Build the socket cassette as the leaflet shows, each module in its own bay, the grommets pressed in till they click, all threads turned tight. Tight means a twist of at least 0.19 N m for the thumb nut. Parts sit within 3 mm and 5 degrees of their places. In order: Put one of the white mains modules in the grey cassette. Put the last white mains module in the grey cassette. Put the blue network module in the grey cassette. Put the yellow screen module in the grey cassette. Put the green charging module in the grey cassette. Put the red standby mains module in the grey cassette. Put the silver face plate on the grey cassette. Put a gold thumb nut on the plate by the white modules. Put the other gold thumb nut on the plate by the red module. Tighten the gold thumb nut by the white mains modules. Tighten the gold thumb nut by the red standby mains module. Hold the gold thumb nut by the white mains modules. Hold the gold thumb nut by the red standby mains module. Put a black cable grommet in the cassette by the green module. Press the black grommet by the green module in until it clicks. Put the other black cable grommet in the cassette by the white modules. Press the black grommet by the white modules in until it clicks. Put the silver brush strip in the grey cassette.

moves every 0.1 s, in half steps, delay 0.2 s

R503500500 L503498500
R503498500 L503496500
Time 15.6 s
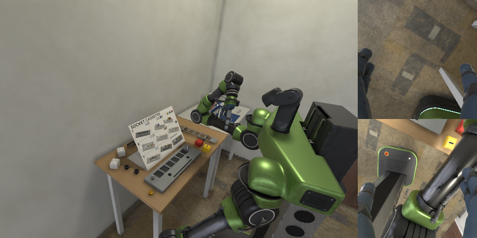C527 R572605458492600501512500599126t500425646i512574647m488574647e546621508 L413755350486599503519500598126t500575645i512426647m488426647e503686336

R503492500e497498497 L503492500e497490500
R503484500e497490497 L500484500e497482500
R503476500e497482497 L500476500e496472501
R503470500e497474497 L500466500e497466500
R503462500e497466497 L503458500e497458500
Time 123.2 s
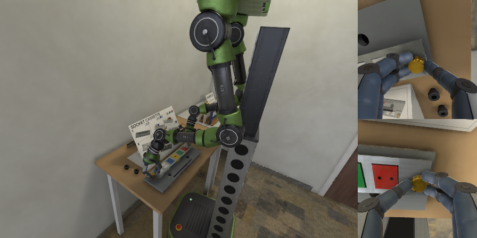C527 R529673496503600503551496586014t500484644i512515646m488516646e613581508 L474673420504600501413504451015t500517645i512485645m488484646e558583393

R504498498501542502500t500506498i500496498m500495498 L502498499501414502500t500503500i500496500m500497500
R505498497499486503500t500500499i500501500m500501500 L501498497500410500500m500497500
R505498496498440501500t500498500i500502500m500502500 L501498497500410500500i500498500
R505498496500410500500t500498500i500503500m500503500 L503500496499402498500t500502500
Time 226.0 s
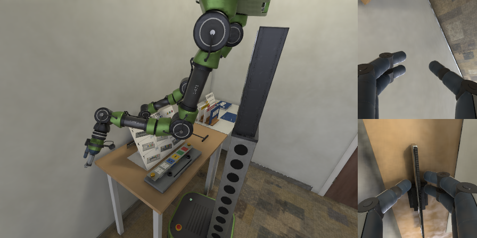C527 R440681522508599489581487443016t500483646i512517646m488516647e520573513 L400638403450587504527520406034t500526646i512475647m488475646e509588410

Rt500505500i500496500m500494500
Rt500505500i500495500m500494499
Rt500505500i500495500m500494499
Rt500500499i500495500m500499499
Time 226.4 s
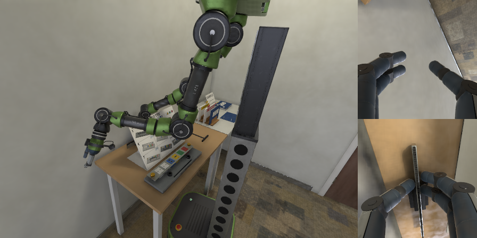C527 R440681522508599489581487443006t500488646i512513646m488510647e520573513 L400638403451587504527520406034t500526646i512475647m488475646e509588410

Rt500500499i500495500
Rt500511495i500494497m500492496
Rt500521490i500488494m500484493
R503496501t500527485i500483491m500479490
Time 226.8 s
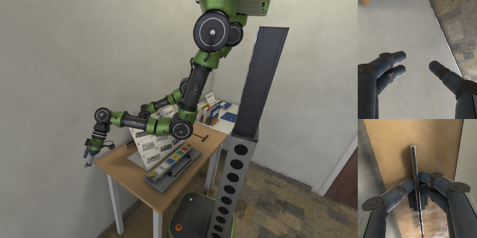C527 R440681522508599489581487443003t500488646i512509647m488509647e520573513 L400638403451587504527520406034t500526646i512475647m488475646e509588410

R503482501i500482491m500479490 L503498501
R504464500t500524486i500481490
R505432497
R511402495
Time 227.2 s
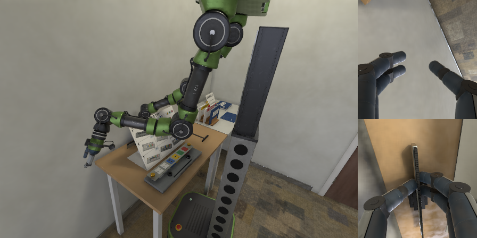C527 R440679522508599489581487443000t500492644i512509646m488509646e523575513 L400638403451587504527520406034t500526646i512475647m488475646e509588410

R515380491
R518368487500502500500
R517364485
R517362485500500500500
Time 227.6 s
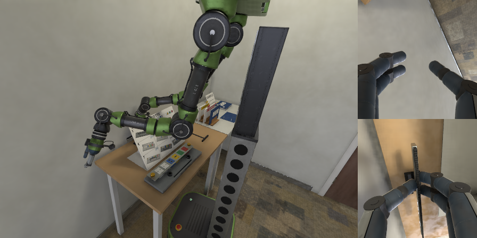C527 R441664521508599489581487443000t500492644i512509646m488509646e533581512 L400638403451587504527520406034t500526646i512475647m488475646e509588410

R519364484500500500500
R524364485
R528366480
R537370474
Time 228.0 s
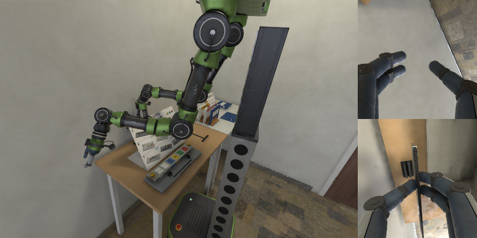C527 R444641519507599490581488442000t500492644i512509646m488509646e541584511 L400638403451587504527520406034t500526646i512475647m488475646e509588410

R549380464
R562392453
R578412444
R589432434
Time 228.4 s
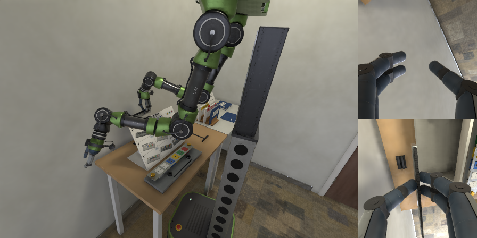C527 R452617513507599490581488442000t500492644i512509646m488509646e545585509 L400638403451587504527520406034t500526646i512475647m488475646e509588410

R600464427t500523487m500478489
R603490423
R603522423
R600544425
